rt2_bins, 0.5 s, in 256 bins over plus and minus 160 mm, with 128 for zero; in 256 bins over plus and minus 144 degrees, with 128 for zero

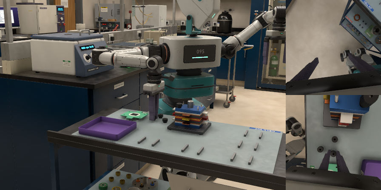R 338 -365 30, -1 0 -100, 60 -80 0, 24. L 336 355 256, 0 0 -100, 0 -100 0, 128. Base. Camera 1742 -1033 521, -89 39 -24, 40 92 1

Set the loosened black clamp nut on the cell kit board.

0 128 128 125 128 128 128 188 128 128 128 128 128 128 0 128 128 128
